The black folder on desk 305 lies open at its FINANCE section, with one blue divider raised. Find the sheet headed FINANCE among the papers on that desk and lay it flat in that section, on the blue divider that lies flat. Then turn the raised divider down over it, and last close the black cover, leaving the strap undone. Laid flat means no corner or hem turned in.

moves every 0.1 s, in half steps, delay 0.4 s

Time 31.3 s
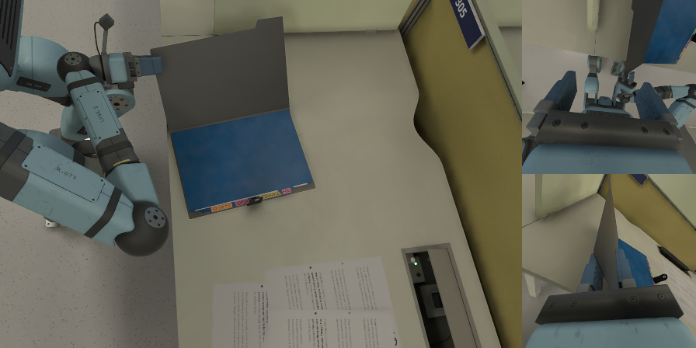C568 R462689388595515527529432433023e463679284 L493612427500600500513500401094e443580513

R529504420559508517500e432456403
R529512420561510516500
R523516421561510516500
R519526423560508518500
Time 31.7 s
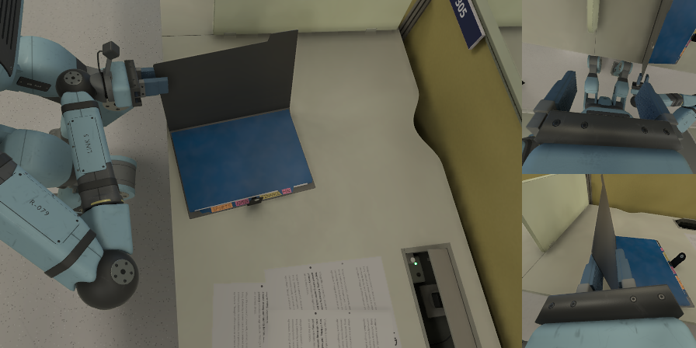C568 R469680369595514527529479407023e451674260 L493612427500600500513500401094e443580513

R519534426559508520500
R520544431558510521500
R519552436556512523500
R518562440554512529500e465466474
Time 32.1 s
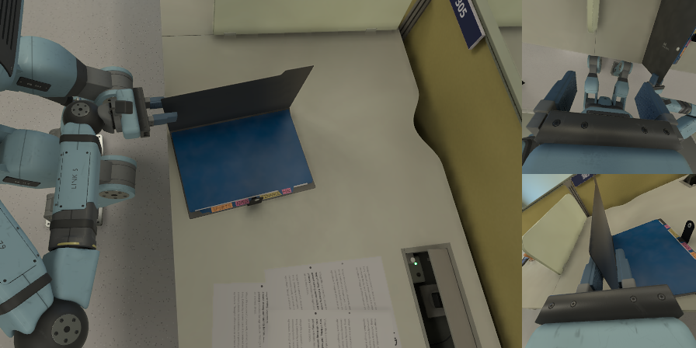C568 R474681354595514527523521405023e434665240 L493612427500600500513500401094e443580513

R514570445550512533500e472470480
R511572455543514533500
R508570465536514529500
R506562474528510526500
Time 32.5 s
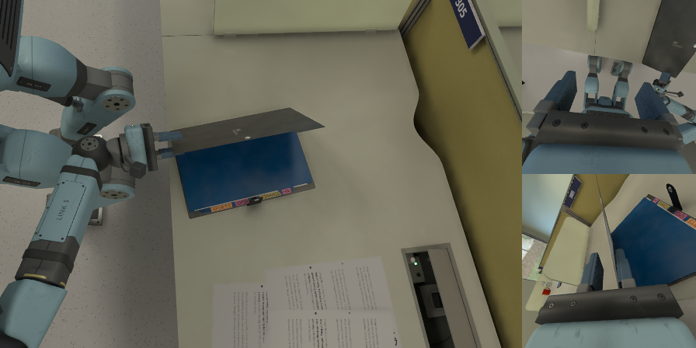C568 R479691336595517527509567427023e420656228 L493612427500600500513500401094e443580513

R500550482522508520500
R486534486516508513500
R473520486509504508500
R459504484503502505500
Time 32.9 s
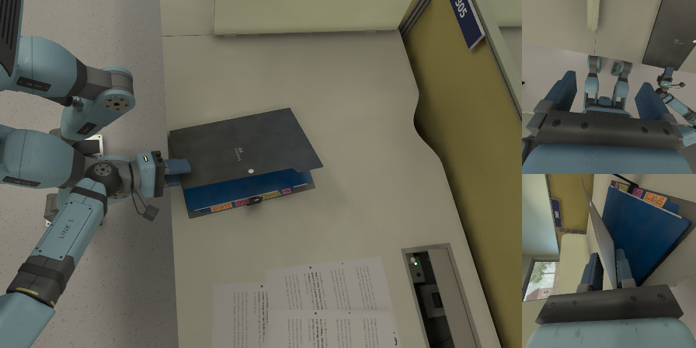C568 R481705326592529526487586451023e415653225 L493612427500600500513500401094e443580513

R447490485502500501522
R443478485500500500500
R445470486500500500527
R458472489
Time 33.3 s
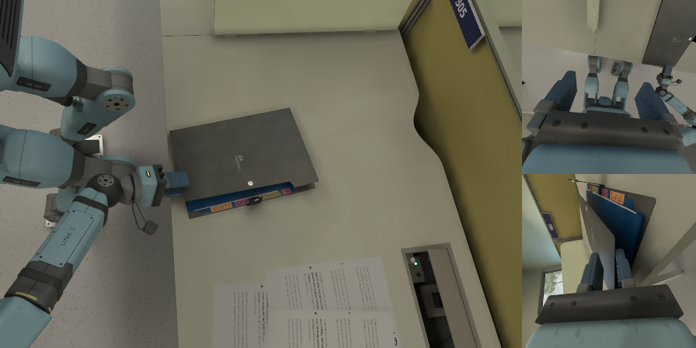C568 R479715322589537525472590466023e412653224 L493612427500600500513500401094e443580513

R474480491
R488490496
hold
hold
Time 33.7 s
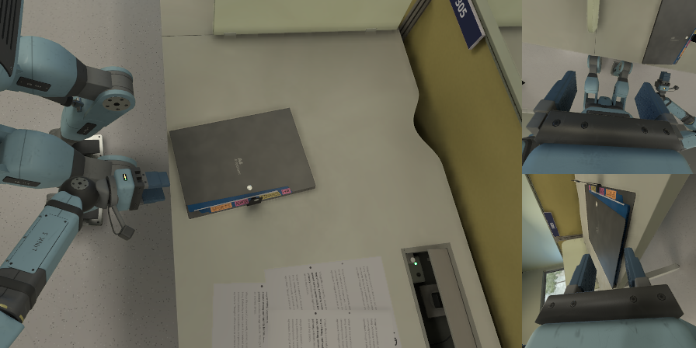C568 R468712319589537525471590467047e406646221 L493612427500600500513500401094e443580513

hold
hold
hold
hold
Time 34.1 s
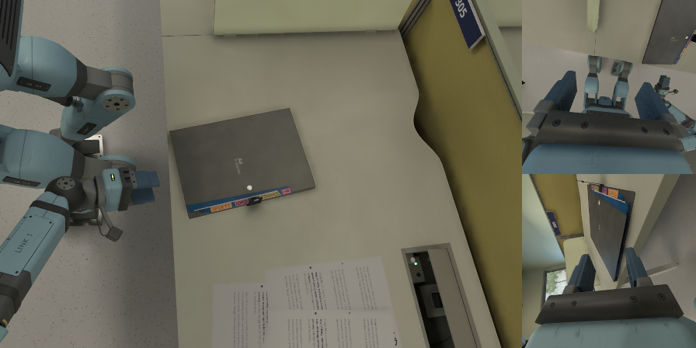C568 R463708317589537525472590467050e404642220 L493612427500600500513500401094e443580513

hold
hold
hold
hold
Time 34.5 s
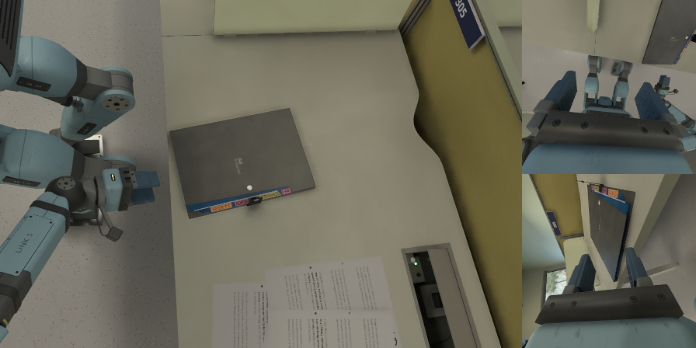C568 R463708317589537525472590467050e404643220 L493612427500600500513500401094e443580513

hold
hold
hold
hold
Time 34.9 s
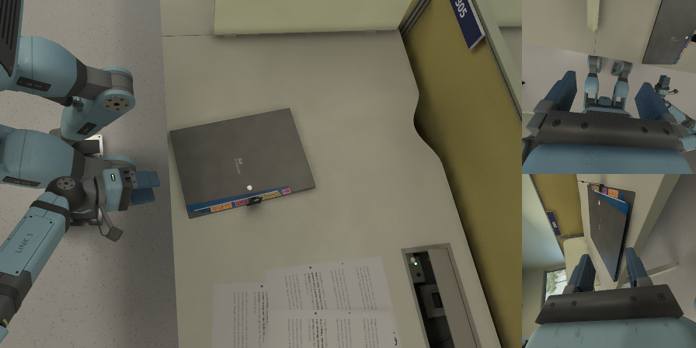C568 R463708317589537525472590467050e404643220 L493612427500600500513500401094e443580513

done
